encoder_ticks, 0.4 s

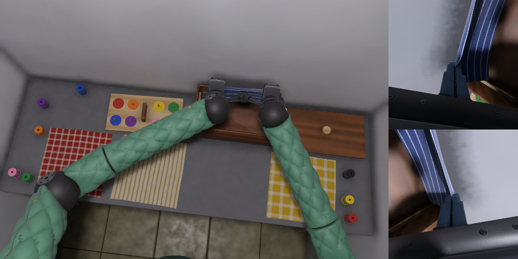R joints 16 32 -21 100 13 -66 -56, 842 -368 189, 67 -10 -74, 73 -10 68, 2. L joints 47 6 -70 80 8 -70 -28, 866 -195 191, 68 -10 -73, -72 10 -68, 2. Torso joints 938. Camera 363 -103 1288, 30 -1 -95, -2 -100 1
2229,2416,1812,3189,2194,1296,1412,2,2584,2121,1249,2957,2140,1253,1732,2,938

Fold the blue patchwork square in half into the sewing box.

2216,2403,1805,3148,2163,1362,1421,0,2566,2112,1239,2912,2100,1307,1753,0,938
